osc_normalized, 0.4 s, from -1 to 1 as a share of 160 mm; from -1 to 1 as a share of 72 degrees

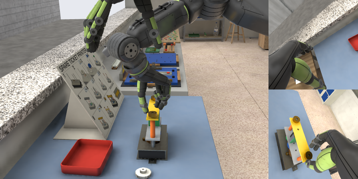R 503 -213 168, -1 0 -100, -75 -66 1, 34, tips 15 23 125, 23 71 125, 6 71 125, -10 40 66, -21 39 60. L 550 68 410, 0 0 -100, -100 0 0, 96, tips 15 12 123, 21 -106 124, 4 -106 125, -13 -107 122, -28 -104 102. Base. Camera 503 619 513, 6 -94 -33, -100 -5 -3

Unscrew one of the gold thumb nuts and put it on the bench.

[0.002, 0.001, -0.076, 0.000, 0.000, 0.000, 0.30, 0.000, 0.000, 0.000, 0.000, 0.000, 0.000, 0.000, 0.000, 0.000, 0.000, 0.000, 0.000, 0.000, 0.000, 0.000, 0.002, 0.001, -0.001, 0.000, 0.000, 0.000, -1.00, 0.000, 0.000, 0.000, 0.000, 0.000, 0.000, 0.000, 0.000, 0.000, 0.000, 0.000, 0.000, 0.000, 0.000, 0.000, 0.000, 0.000, 0.000]
